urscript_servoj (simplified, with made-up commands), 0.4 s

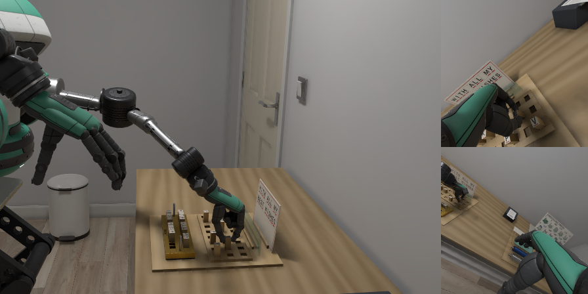R joints -35 70 87 117 90 -98 7, 338 -480 339, 0 0 -100, 100 0 0, 96, tips 15 -12 123, 21 106 124, 4 106 125, -13 107 122, -28 104 102. L joints 93 -3 -106 56 57 -61 78, 631 -89 49, 1 0 -100, -100 -6 -1, 4, tips 15 -33 124, 16 -59 125, 7 -44 74, -10 -40 66, -22 -39 59. Torso joints 241. Base. Camera 470 -1180 579, 11 96 -26, 99 -11 4
right: servoj([-0.6156, 1.2186, 1.5160, 2.0448, 1.5680, -1.7020, 0.1233])
right: rq_move(0)
right: set_thumb([0.015, -0.012, 0.123])
right: set_index([0.021, 0.106, 0.124])
right: set_middle([0.004, 0.106, 0.125])
right: set_ring([-0.013, 0.107, 0.122])
right: set_little([-0.028, 0.104, 0.102])
left: servoj([1.6167, -0.0540, -1.8413, 0.9766, 0.9891, -1.0676, 1.3544])
left: rq_move(245)
left: set_thumb([0.015, -0.033, 0.124])
left: set_index([0.016, -0.059, 0.125])
left: set_middle([0.007, -0.044, 0.074])
left: set_ring([-0.010, -0.040, 0.066])
left: set_little([-0.022, -0.039, 0.059])
set_torso([0.241])
set_base([0.000, 0.000, 0.0000])

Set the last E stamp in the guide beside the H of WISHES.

right: servoj([-0.6150, 1.2191, 1.5170, 2.0454, 1.5685, -1.7030, 0.1241])
left: servoj([1.6289, -0.0194, -1.7775, 1.0385, 0.9634, -1.1273, 1.3434])
left: rq_move(255)
left: set_thumb([0.016, -0.044, 0.121])
left: set_index([0.018, -0.050, 0.122])
left: set_middle([0.007, -0.044, 0.069])
left: set_ring([-0.010, -0.040, 0.060])
left: set_little([-0.020, -0.040, 0.055])
set_base([0.000, 0.000, -0.0002])
